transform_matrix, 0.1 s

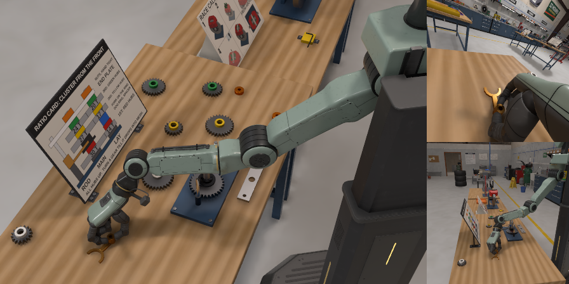R 59 746 6, -24 -5 -97, -21 98 0, 7, tips 23 37 128, 24 72 131, 8 52 80, -13 49 72. Base. Camera -890 592 1464, 66 -11 -75, -16 -99 0
matrix: -0.949 -0.206 -0.238 0.059 -0.201 0.978 -0.047 0.746 0.243 0.003 -0.970 0.006; gripper: 0.007; thumb: 0.023 0.037 0.128; index: 0.024 0.072 0.131; middle: 0.008 0.052 0.080; ring: -0.013 0.049 0.072
base: 0.000 0.000 0.000

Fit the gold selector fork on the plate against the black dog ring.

matrix: -0.949 -0.207 -0.238 0.059 -0.201 0.978 -0.049 0.746 0.243 0.001 -0.970 0.006; gripper: 0.000; thumb: 0.023 0.041 0.127; index: 0.025 0.067 0.128; middle: 0.008 0.052 0.078; ring: -0.013 0.050 0.069
